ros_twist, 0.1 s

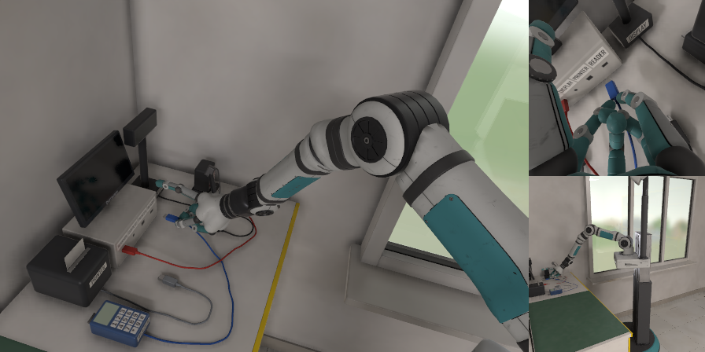R 804 -136 53, 73 26 -63, -60 -21 -77, 85, tips 0 -114 131, 11 -2 148, -9 -13 115, 13 -18 89, -10 -2 148. Base. Camera 267 346 762, 44 -67 -60, -77 -62 13

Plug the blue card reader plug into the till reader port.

twist: {linear: {x: 0.056, y: 0.000, z: -0.017}, angular: {x: 0.01, y: 0.04, z: 0.12}}
gripper: {position: 0.087}
thumb: {thumb_x: 0.000, thumb_y: 0.000, thumb_z: 0.000}
index: {index_x: 0.000, index_y: 0.000, index_z: 0.000}
middle: {middle_x: 0.000, middle_y: 0.000, middle_z: 0.000}
ring: {ring_x: 0.000, ring_y: 0.000, ring_z: 0.000}
little: {little_x: 0.000, little_y: 0.000, little_z: 0.000}
cmd_vel: {linear: {x: 0.000, y: 0.000}, angular: {z: 0.00}}
